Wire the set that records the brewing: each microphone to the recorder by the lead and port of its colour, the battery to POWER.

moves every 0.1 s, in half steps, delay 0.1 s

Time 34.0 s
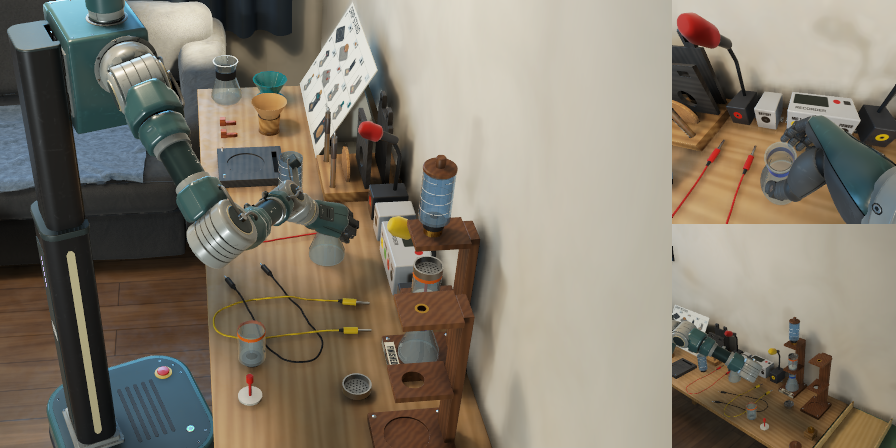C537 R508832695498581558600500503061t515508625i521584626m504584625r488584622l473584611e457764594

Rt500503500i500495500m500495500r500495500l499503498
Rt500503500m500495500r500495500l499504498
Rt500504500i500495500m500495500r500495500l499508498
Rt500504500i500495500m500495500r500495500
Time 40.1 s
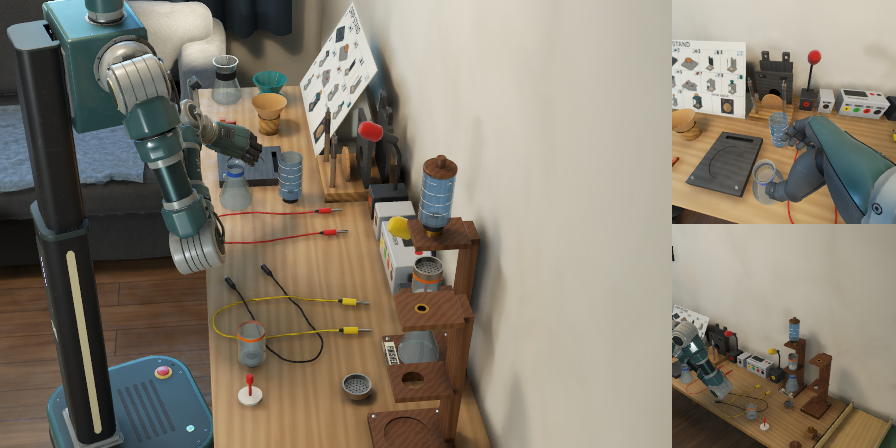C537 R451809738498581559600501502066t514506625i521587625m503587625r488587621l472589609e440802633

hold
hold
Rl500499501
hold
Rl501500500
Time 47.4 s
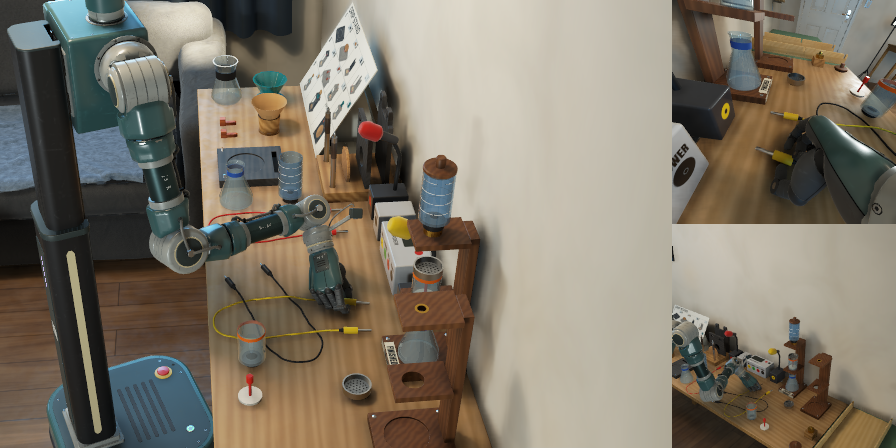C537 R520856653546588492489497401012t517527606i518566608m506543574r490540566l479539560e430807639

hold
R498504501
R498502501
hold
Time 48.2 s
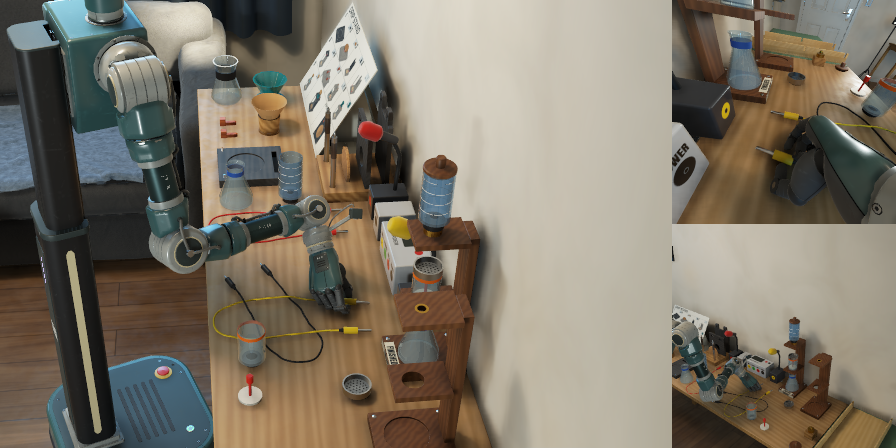C537 R520856653546589492489497401012t518528606i518566608m506543574r490540566l479539560e429807639

R497502499t500504500i500494499
Ri500494499
Rt500502500i501495500
Rt499497500i500495500
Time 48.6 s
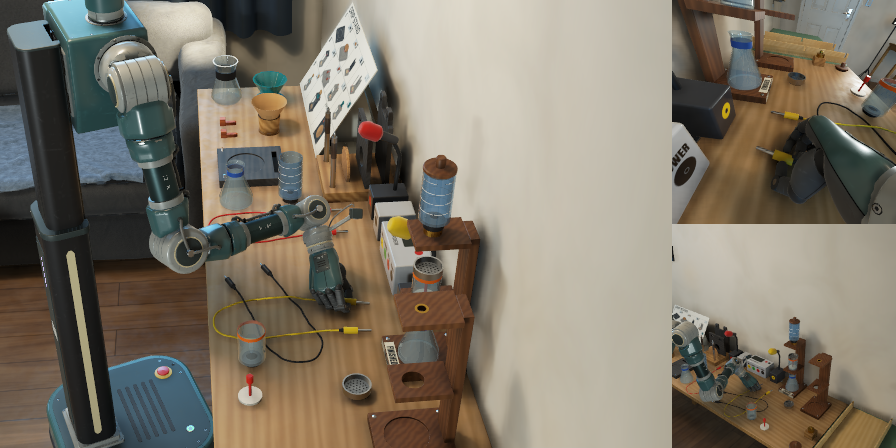C537 R520856653546589492489497401005t518531606i518560608m506543574r490540566l479539560e430807639

R496500502t499499500i500499500
Rt500505498i501495497m500500499r500500498l500500499
Rt501512496i502491494m500500497r500500497l500500497
R496500502t501515493i503487492l501500497
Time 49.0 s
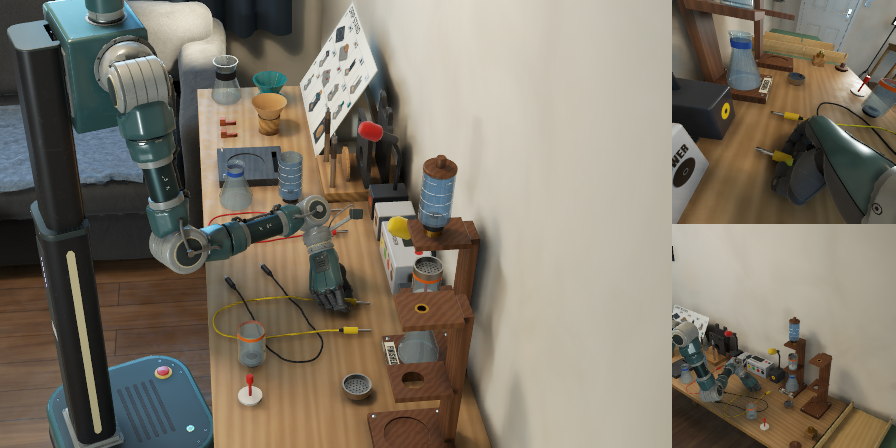C537 R520856653546589492489497401004t518531606i518557608m506543574r490540566l479539560e430807639

R497494499m500500497r500500497
R497482499t500511496i502489495m500500497r500500497l501501497
R504468489501494502500t500506498i501493497m500500497
R516460470500484504500m500500497r500500497
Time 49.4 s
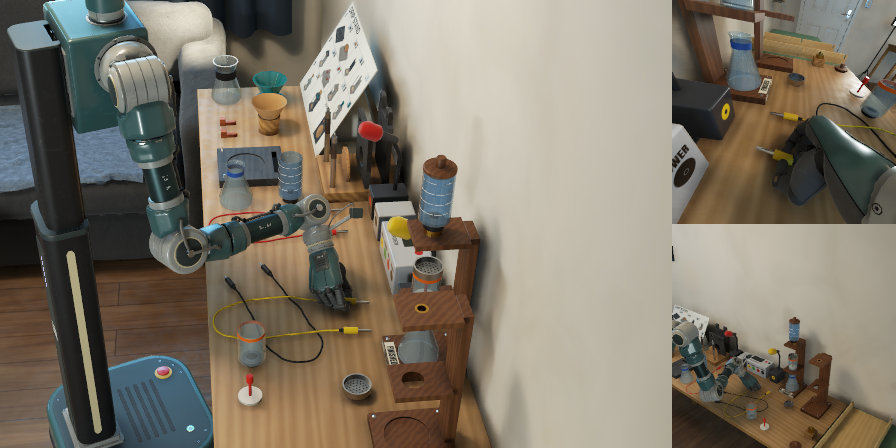C537 R520855653545589492489497401001t518534606i518557607m506543570r490540562l479539556e429807639

R525462452499476507500m500500497r500501497l500500498
R532470446499474507500m500500497l500500498e512476434
R532484457500478504500
R529498481m500500497r500501498l500501498
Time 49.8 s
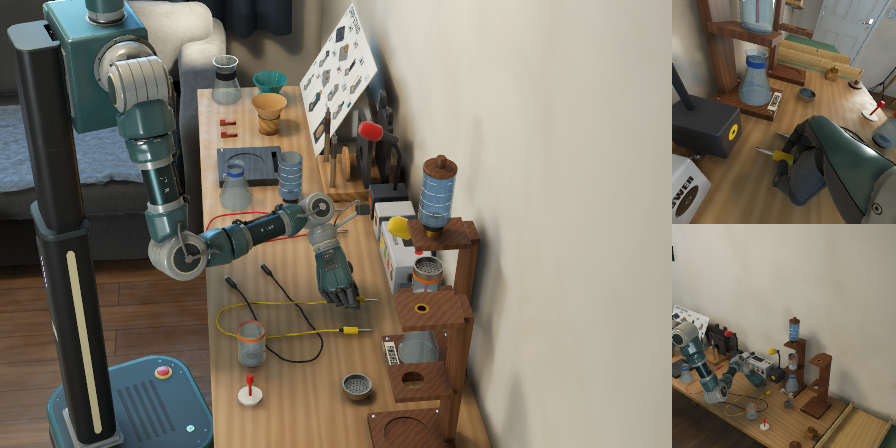C537 R525848644542591498504496400001t518534606i518557608m506544566r490541559l479540553e431803628

R519506497
R508502503500500500500
Rm500501499r500501499l500501499
hold
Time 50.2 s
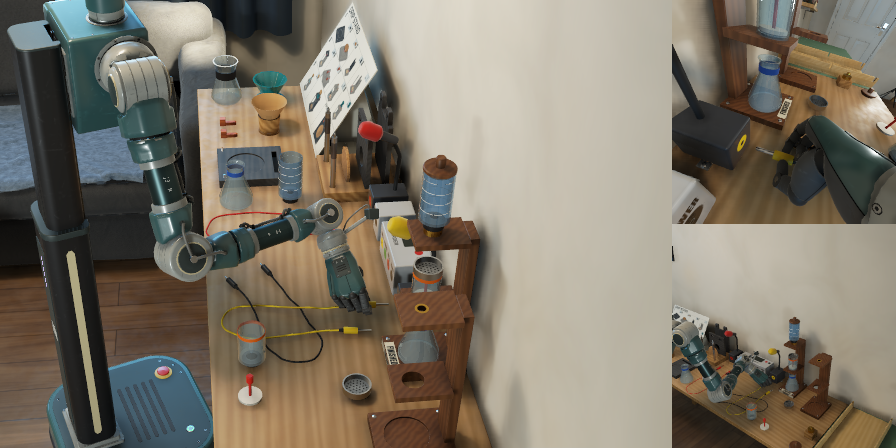C537 R529848642541591501509497401001t518534606i518557608m506544564r490541557l478541552e434802626

hold
hold
R506500504
R513500505499502498500
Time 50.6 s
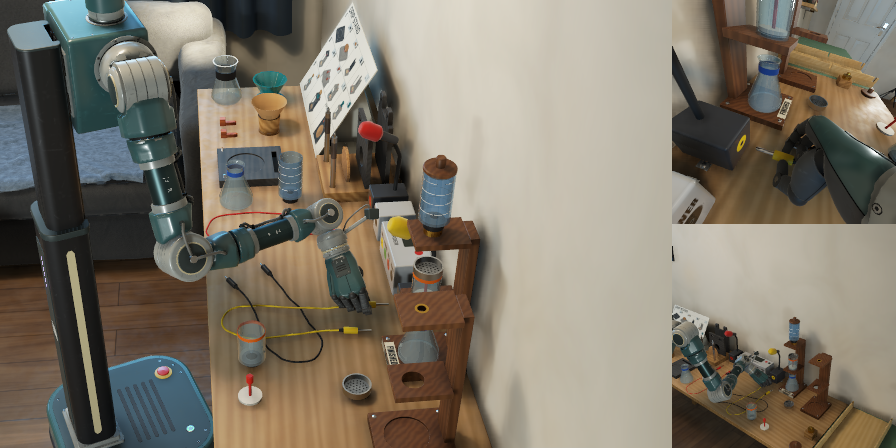C537 R529848642541591501509497400002t518534606i518557608m506544563r490542556l478542551e434802626

R521498505
R522498505501504497500
R517498503
R513498503
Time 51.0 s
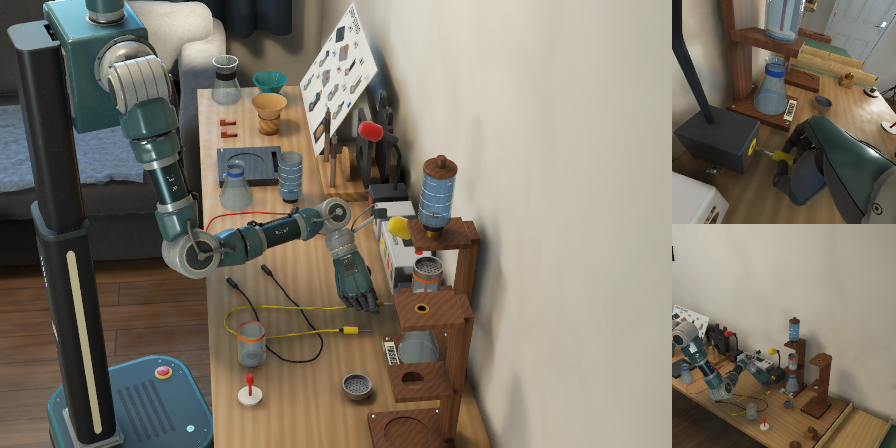C537 R534849643542591500507497400002t518534606i518557608m506544563r490542556l478542551e437802629

R510498502
R511498504t502507497i502492496r499501499
Rt502508496i502491495
R508498503t503510495i502489494
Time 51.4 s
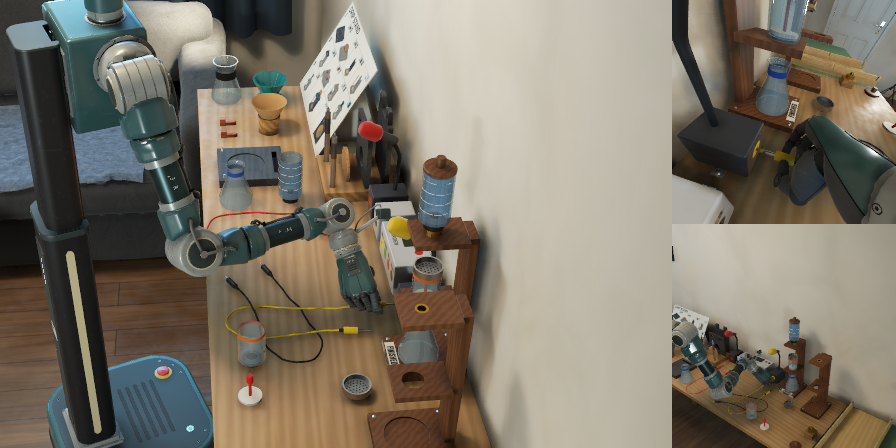C537 R536848643542591500507497400002t517534606i519557608m506544563r490543556l478542551e439802630

Rt502511494i502488492
Rt503513493i503486491
R501498502t503514492i503485490
R490498503
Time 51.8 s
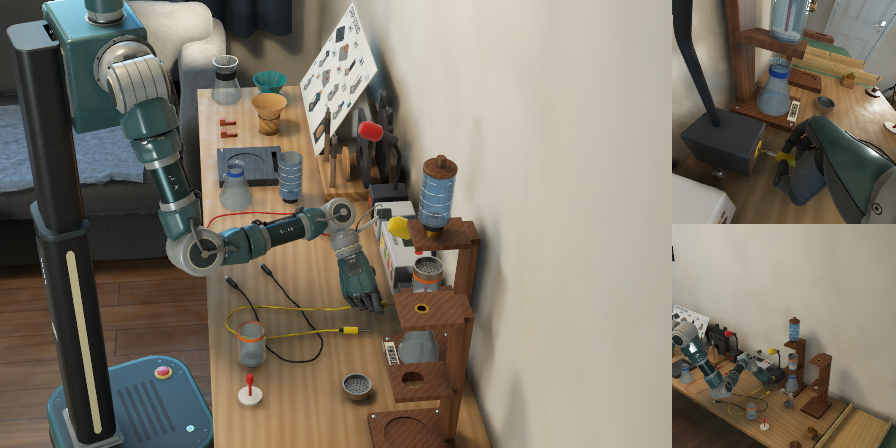C537 R536849643542591500507497400002t517534606i518557608m506544563r490543556l478542551e439802631

R477502503499496498500m500501500
R463518511500492496500t502512494i502486492
R456532519501490493500t502508496i501491494m500501499e460504482
R468534516501492493500t501506497i500493496
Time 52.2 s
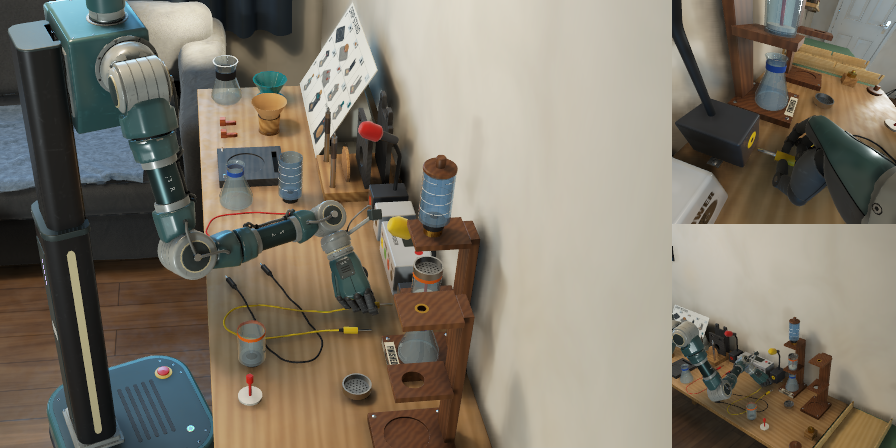C537 R531851645544590502511497401002t518534606i519557608m506545563r490543556l478542551e435803629

R487526506i501493496
R499514503
hold
Ri502492496m500499501
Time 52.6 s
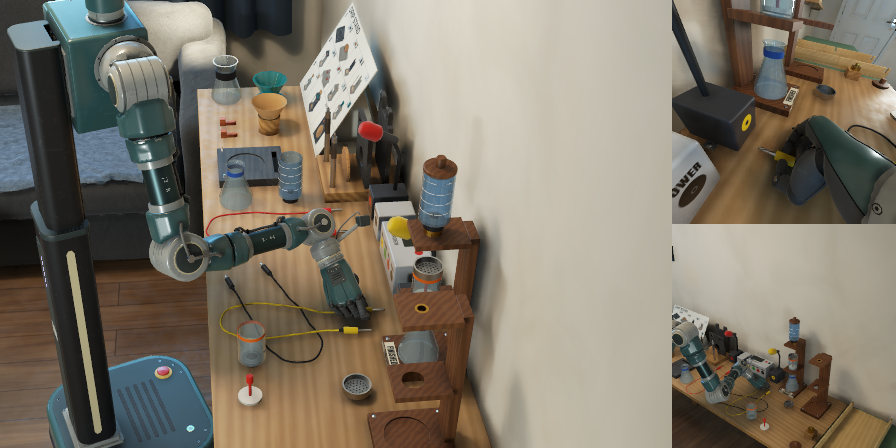C537 R529856646546589503513497401002t519534606i518557608m506546562r490543556l478542551e431803628

Ri501493496
hold
hold
hold
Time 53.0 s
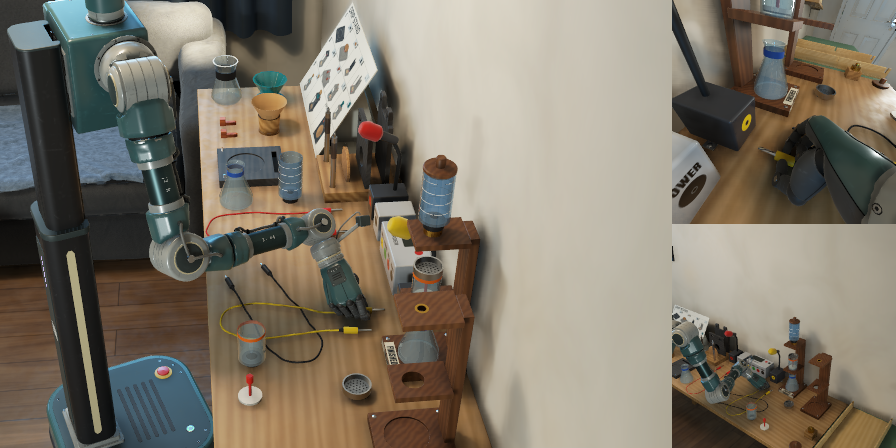C537 R529856646546589503513497401002t519534606i518557608m506545563r490543556l478542551e431803628

R497498499
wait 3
Rt500503499i501496498
Rt501500500i500499500
Rt500499500i500501500
Rt500498500i500502500
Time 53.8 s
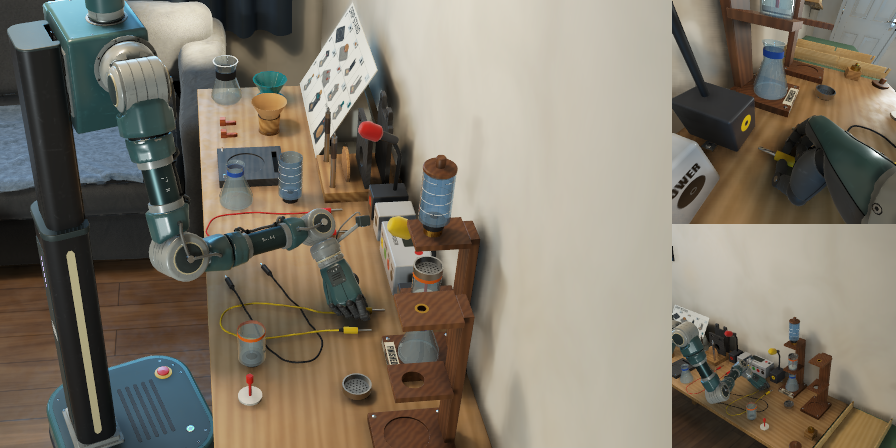C537 R529856646546589503513497401002t519534606i518558608m506545563r490543556l478542551e431803628

Rt500497500i500502499
Rt500497500i500503500
Rt499493500i499508499m500499504r500499504l500499503
Rt499496500i499507500m500498507
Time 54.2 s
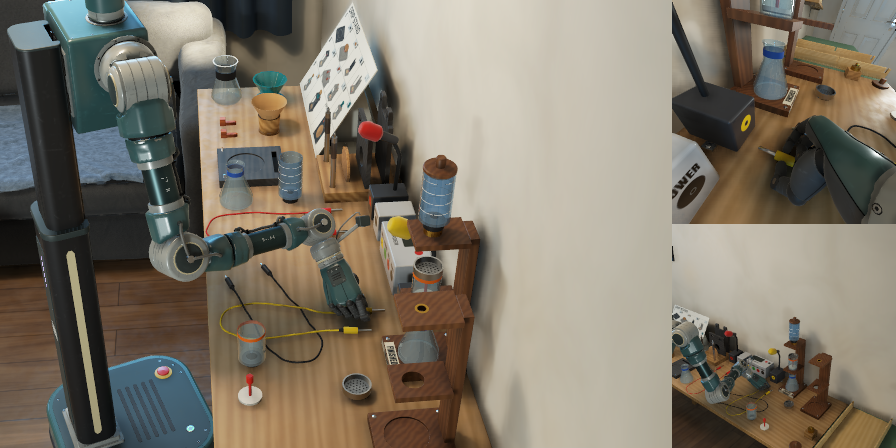C537 R529856646546589503513497401007t519531606i518560608m506545563r490543556l478542551e431803628

Rm500498507r500498507l501498506
Rt499501500i500501500m500500506r500500504l500499503
R496494502m500501505r500501503l500500503
R494484501r500500502l500500502
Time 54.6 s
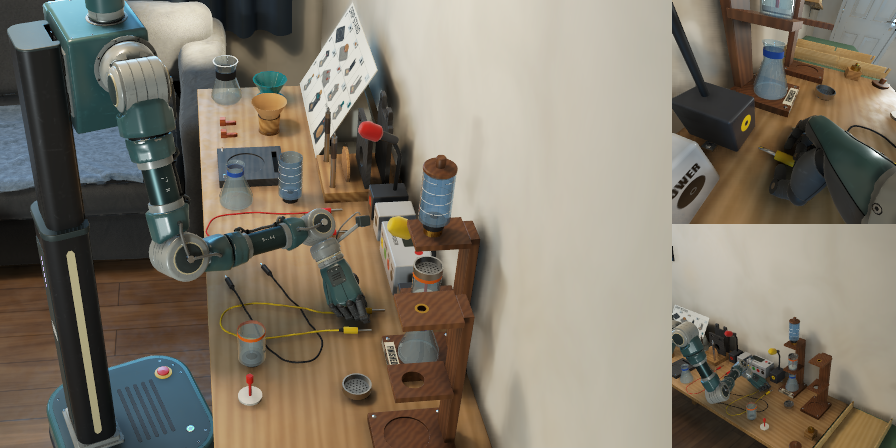C537 R529856646546589503513497401013t518527606i517567608m506543571r490541562l478540556e431803628

R481472498r500500502
R467462496
R461464497r500499501l501500501
R465476497r500499501
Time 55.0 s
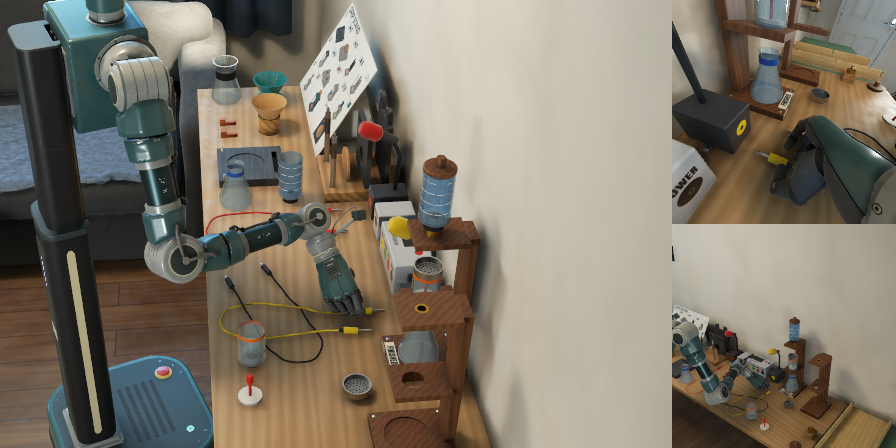C537 R525851645546589503513497401013t517527606i518567608m506544574r490542564l478540558e428803626

R479488497
Rr500499501l500499501
hold
hold
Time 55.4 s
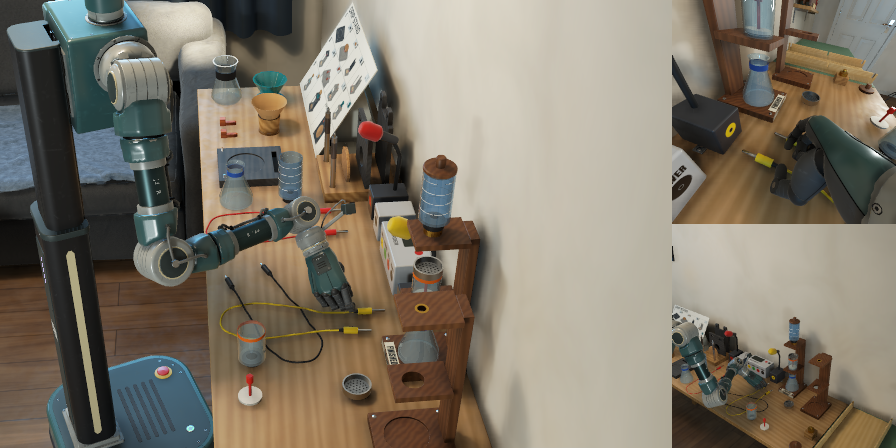C537 R521848645546589503513497401013t517527606i518567608m506544574r490540566l478539559e424803623

R506506504499504498500
R516516505499510498500l501500500
R528530506500514500500
R534538506502514499500e540506536
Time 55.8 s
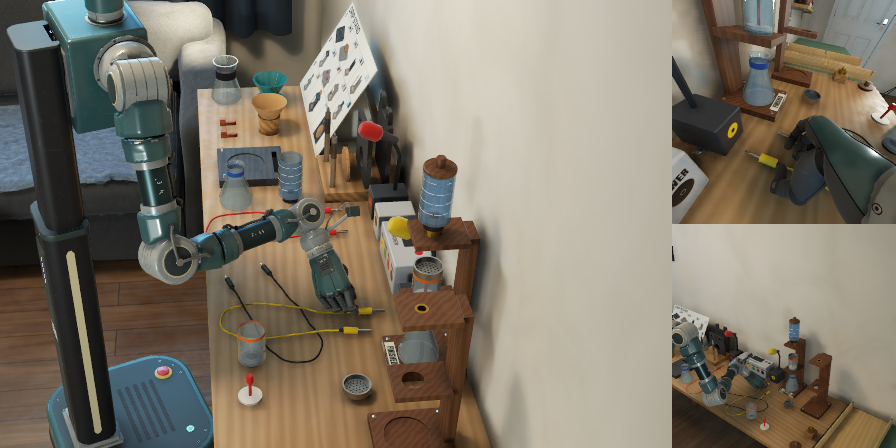C537 R523850645547588501508496400013t517527606i518567608m506544574r490540566l479539560e426803626

R524534504500510500500
R507524501500504500500
R498512501
hold
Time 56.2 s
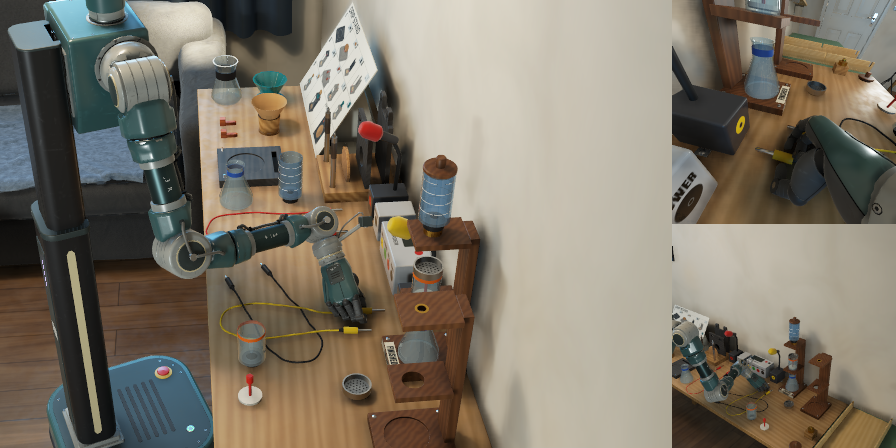C537 R528856646547588498503497400012t518528606i518567608m506544574r490540566l479539560e432804632

hold
hold
Rt499502501i500497500
R497502499t499504501i500495500
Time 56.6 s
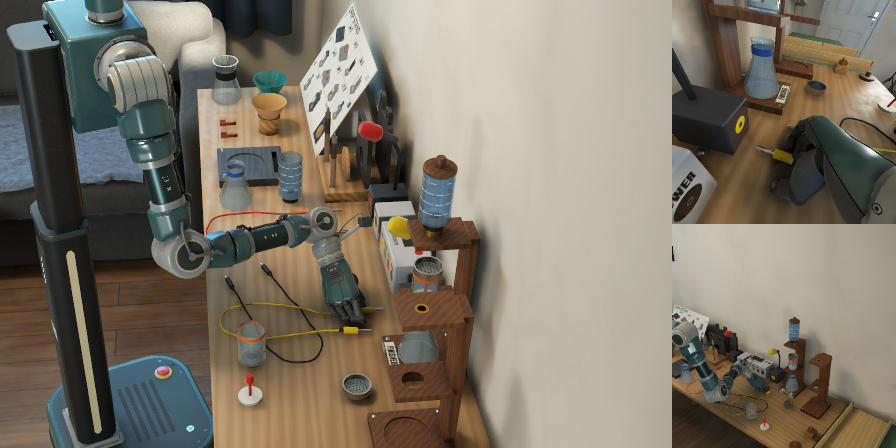C537 R528856646547588499503497400012t518528606i518567608m506544574r490540566l479539560e432804632

Ri500495500
R497502499t499504500i500495500
Ri500495500
Ri501495500
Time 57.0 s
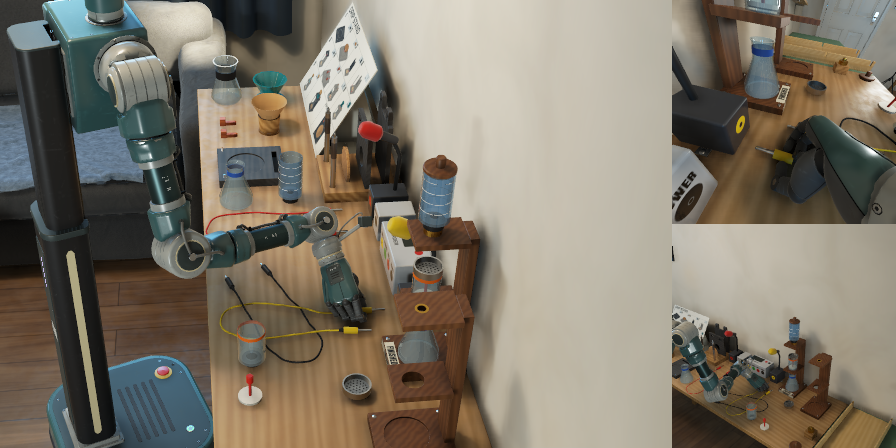C537 R528856646547588499503497400006t518531606i518561608m506544574r490540566l479539560e432804632

Rt500502501i501495500
Rt500501499i501497498
Rt500507497i501492495m500500498r500501498l500500498
Rt501513493i503488491m500500497r500500497
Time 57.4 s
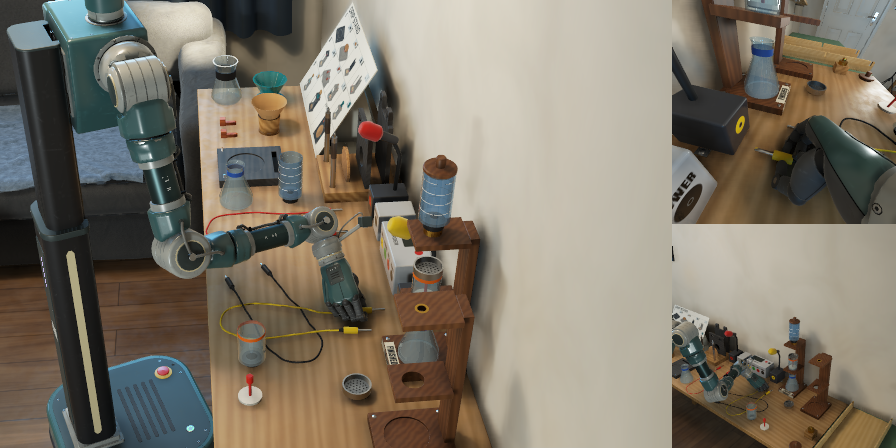C537 R528856646547588499503497400003t518532606i519558608m506544574r490540566l479539559e432804632

R497498499t501514493i503487492m500500497l501500497
R497490499t501515493i501486492m500500497r500500497
R499480498t502513494i497488494m500500497r500500497l501501497
R503466492500496504500t501508496i501492497m500500497
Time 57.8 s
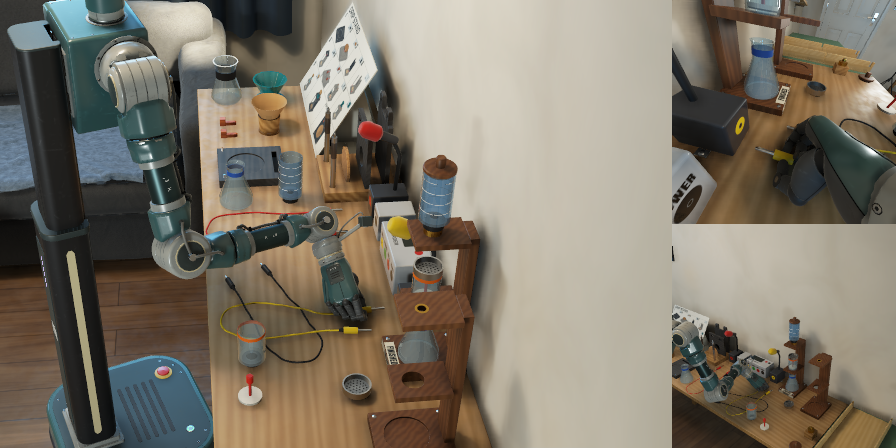C537 R528856646547588499503497400001t518534606i519557607m507544570r490540562l479539556e432804632

R505458484497492508500t501506497i501494498m500500497r500500497l500500498
R505468482497490508500m500500497l500500498
R505482487499492507500m500500497r500501497l500500498
R501492493m500500497l500501498
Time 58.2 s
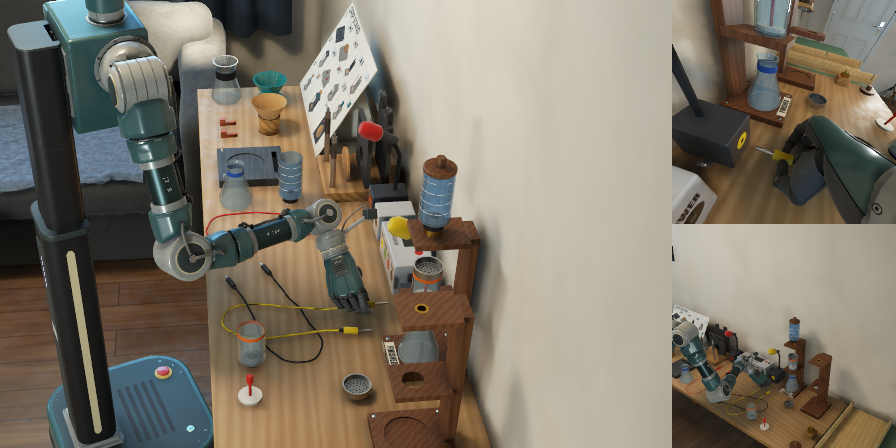C537 R529849642542591500508496400002t518534606i518557608m507544566r490540559l479540553e433803628

hold
Rm500501498r500501498l500501499
hold
R498500501
R505500502501500497500r499502499l500501499
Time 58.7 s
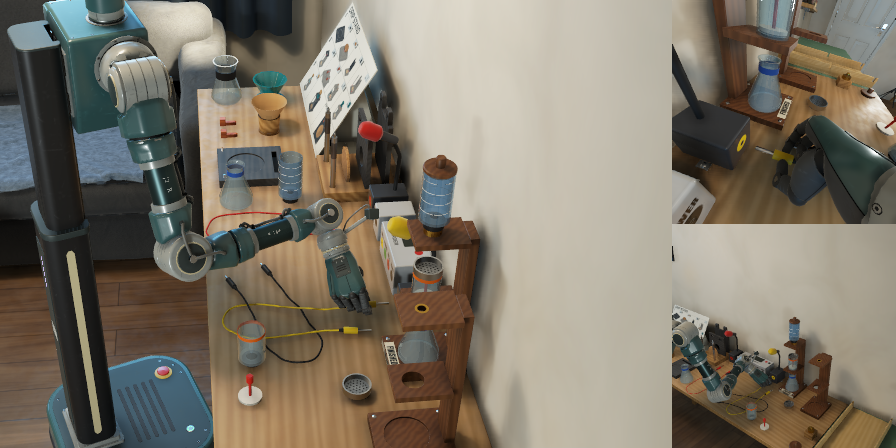C537 R529848642541591500509496400002t518534606i518557608m507545563r490541556l478541552e433802627

R515498504500500496500
R520498504500498496500
R522498505502498495500e518494500
R519498502
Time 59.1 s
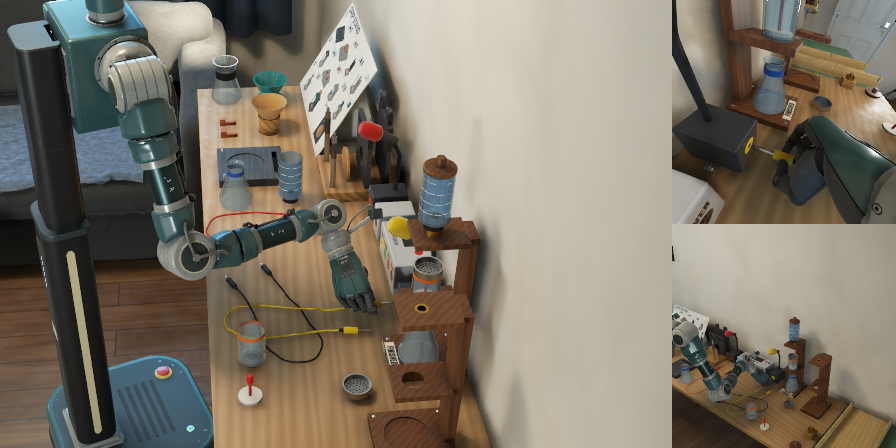C537 R533849642543590501510496401002t518534606i518557608m507545563r490543556l478542551e435802628

R514498502
R511500504
R509498505
hold
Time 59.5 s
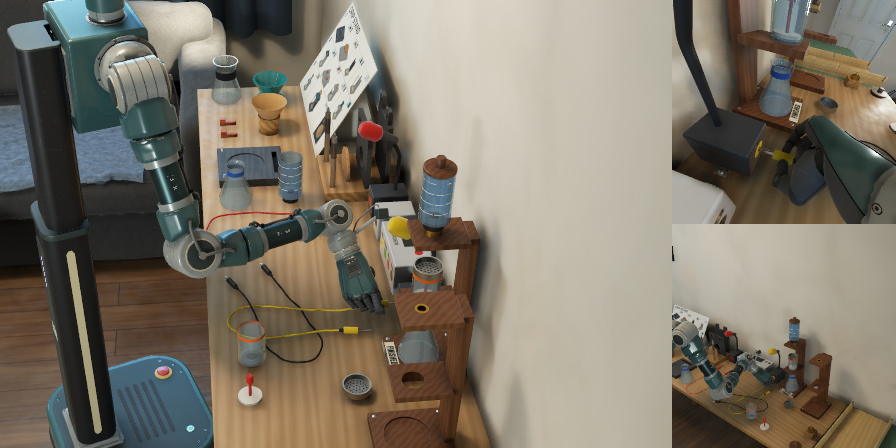C537 R537849643545590502510497401002t518534606i518557608m507545563r490543556l478542551e438802629

hold
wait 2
Rt501508496i501492496
Rt502513493i503488493m500500501l501500501
Rt502514492i503486492
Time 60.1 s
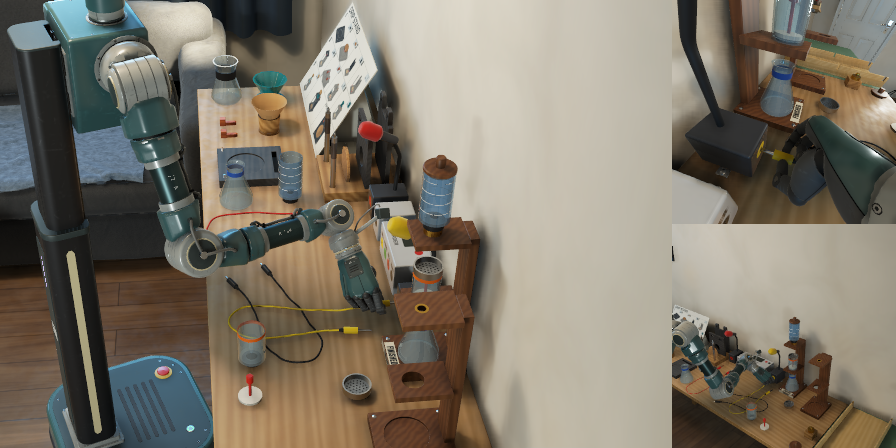C537 R537849643545590502510497401002t518534606i518557608m507545563r490543556l478542551e438802629

R500498500t502515492i502485491
R507496505t501518490i498482487
R512496505t503515492i502485491m500500499l500500499
R518496505
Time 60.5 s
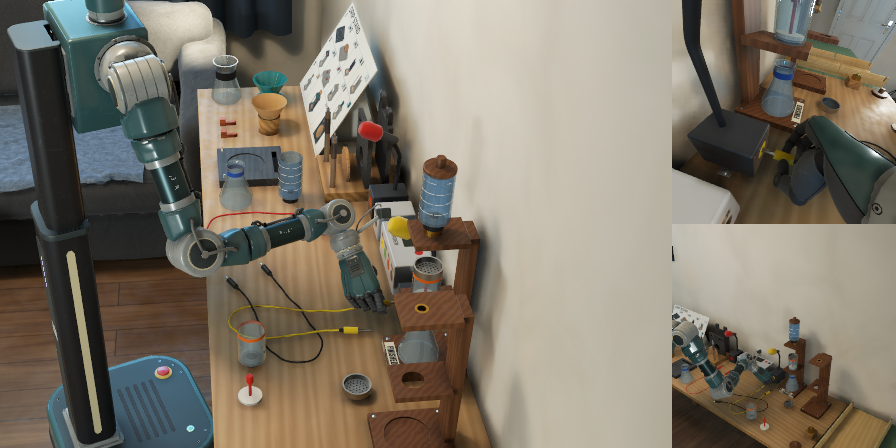C537 R538849643544590502510497401001t517534606i518557608m507545563r489543556l478542551e439801630

R521496505t504518490i504483489
R522498505t504521487i505480486
R526496507t504523485i505478484
R529496508t506525483i506476482
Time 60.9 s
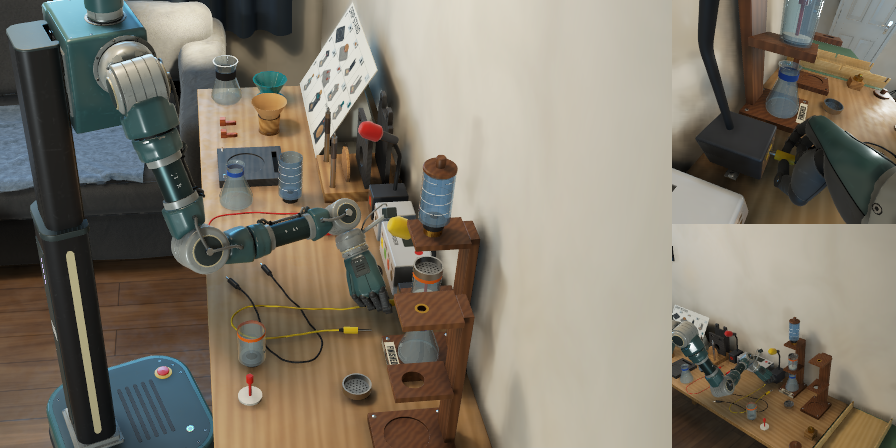C537 R541848644544590501510497401001t517535606i518557608m507545563r489543556l478542551e442801632

R526496507t506528480i507474479
R518496505t506529479i507473478
Rt506528480i507472477
hold
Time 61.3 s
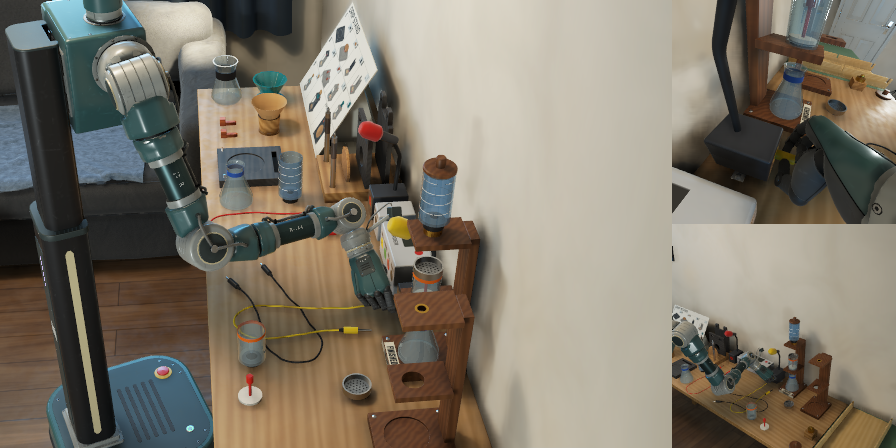C537 R543848644544590501509497400000t516536605i518558608m507545563r489543556l478542551e444801633

hold
R510496502
R504498500
R501498497
R496500497
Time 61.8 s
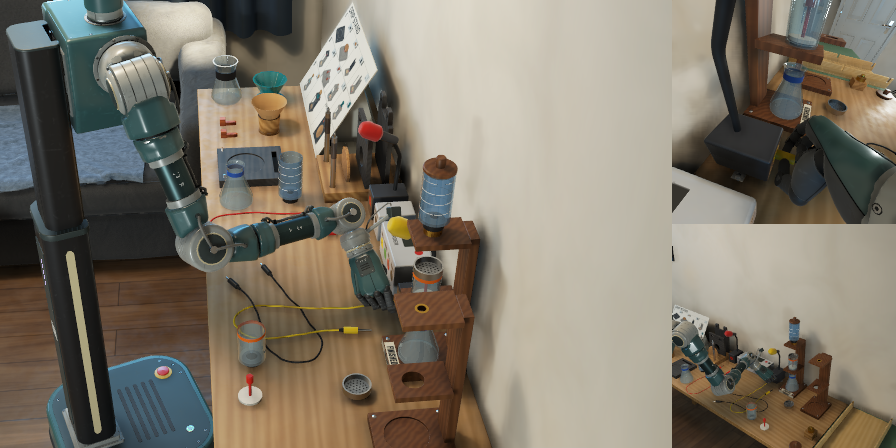C537 R543848644545589502510497401000t516536605i518558608m507545563r489543556l478542551e444801633

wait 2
Rt503522485i505477484
Rt501508496i502491496
Rt500499500i500500501
Rt500499500i499501500
Rt500498499i499501499
Rt500498500i500502499
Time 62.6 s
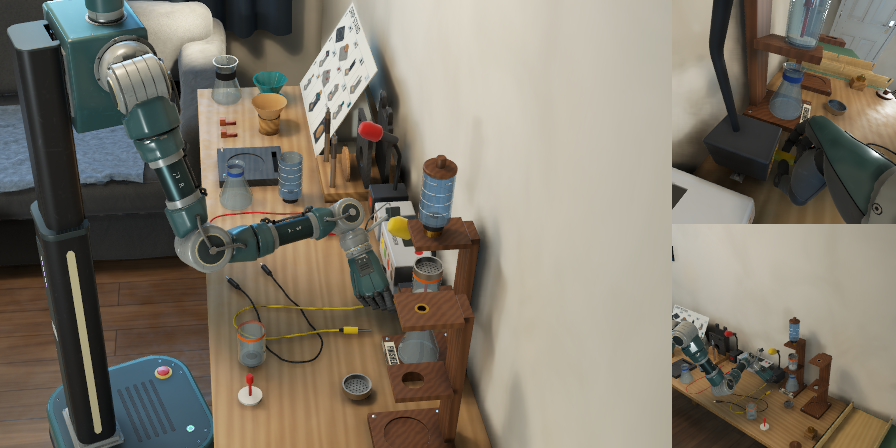C537 R543848644545589502510497401003t517534606i518559609m507545563r489543556l478542551e443801633

Rt500494501i499506499m500500502r500499501l500499501
Rt500491502i499509500m500499506r500499502
Rt500492501i499506500m500498507r500498506l501498505
Rt501498500i500502500m500499507r500499504l501499504
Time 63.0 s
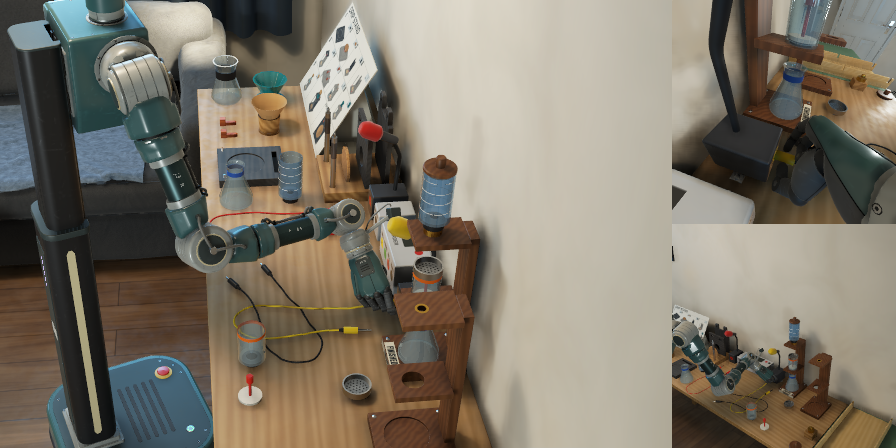C537 R543849644544590502510497401011t517528607i518565608m507544565r490542557l478541551e443801632

R496496502t501502499m500500506r500499507l501499506
R494486501
R489476501500498500500r500499504l501499504
R476472505500488500500m500500501l500500502e481496467
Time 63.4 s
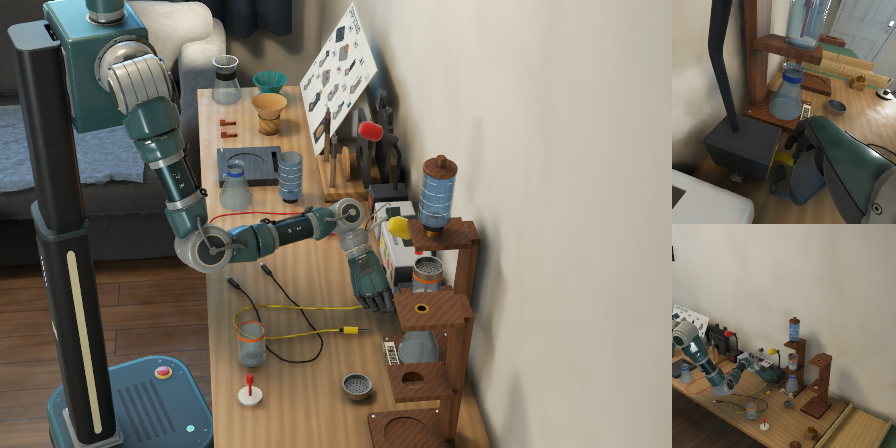C537 R542848644544590502510497401014t518526606i517567608m507543573r490541564l478540557e443801632

R464474509500476500500l500500501
R458484514499468498500
R457496517501464497500
R458502519502462499500
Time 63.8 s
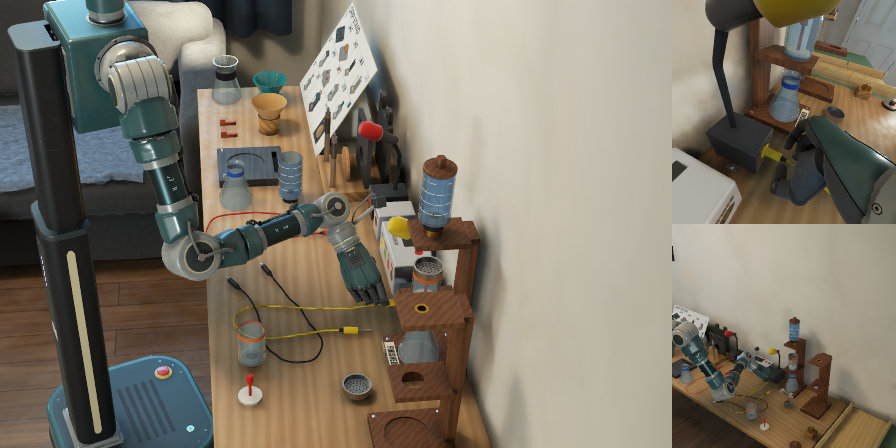C537 R536843646544589508525496403013t518527606i517567608m507543574r490540566l478539559e436800623

R460502518500462500500
R461502519500462500500e467472443
R459502520502462499500e471468441
R458502519502462499500e472466443
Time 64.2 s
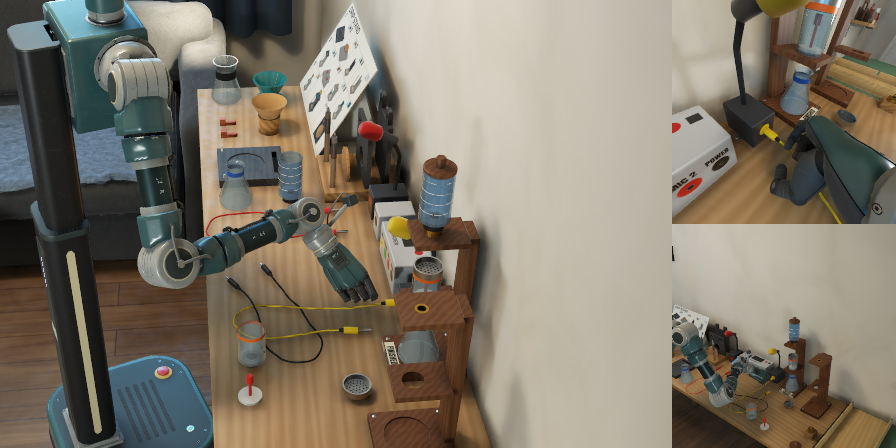C537 R528843650541589520550496414013t518527606i517567608m507543574r490540566l478539559e428796612

R458504519502460499500e475464445
R460502518502460499500e481460447
R460502518502462499500e486458449
R461502519502462499500e492456453
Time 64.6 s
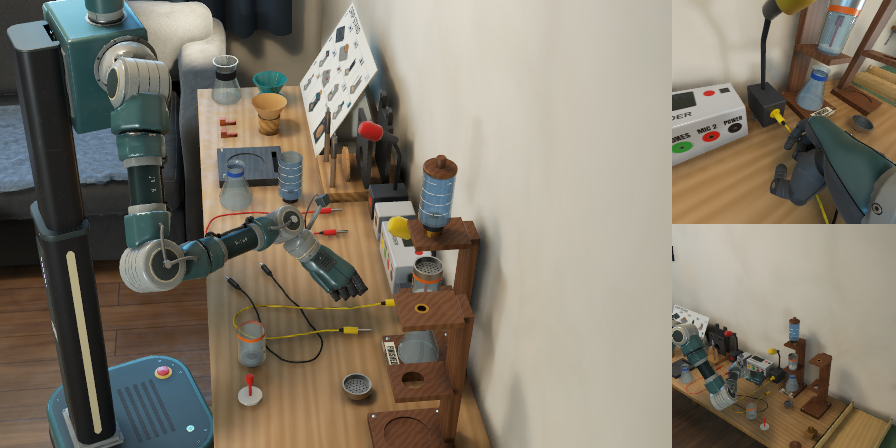C537 R519844654533589532573497432013t518527606i517567608m507543574r490540566l478539559e423789601

R461502519502462499500e497454457
R461502519500462500500e500454460
R461502519500462500500e506454462
R461504519502462499500e510454466
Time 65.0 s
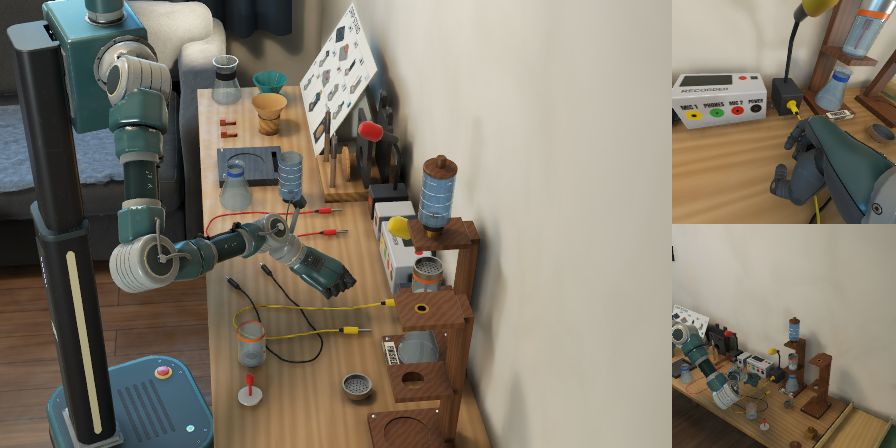C537 R510845658524588540589497455013t518527606i517567608m507543574r490540566l478539559e421780592

R461504519502462499500
R461502521502462499500
R461502521502462499500
R461502519500460500500
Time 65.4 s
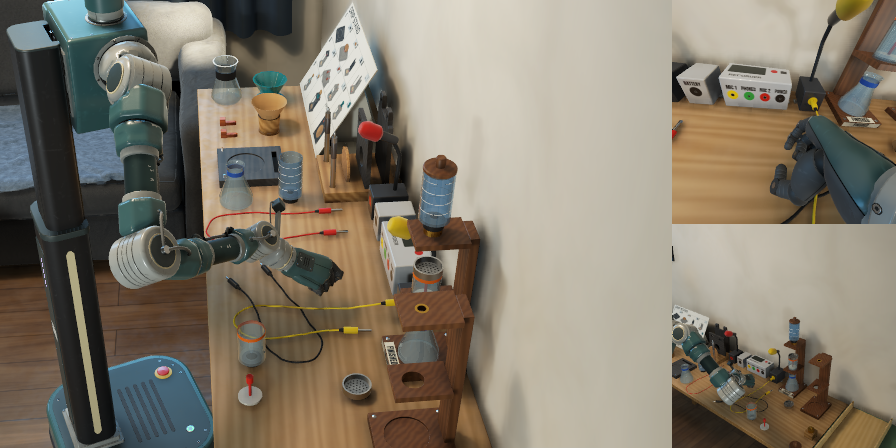C537 R502846662512588546598496481013t518527606i517567608m507543574r490540566l478539559e424771585

R461502519501460502500
R461504521503462501500
R464502522502462499500
R461502521500462500500
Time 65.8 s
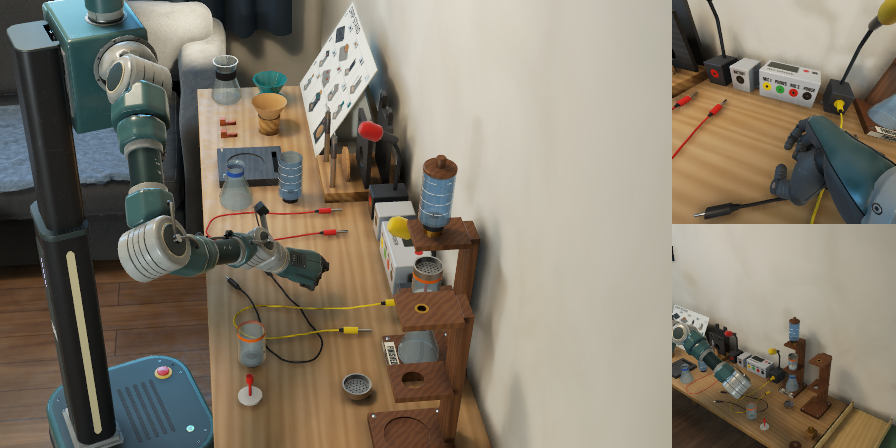C537 R493846667498588548599496510013t518527606i517567608m507543574r490540566l478539559e429763582

R461502521501462502500
R462504523503462501500
R464504522502462499500
R463502520500464500500
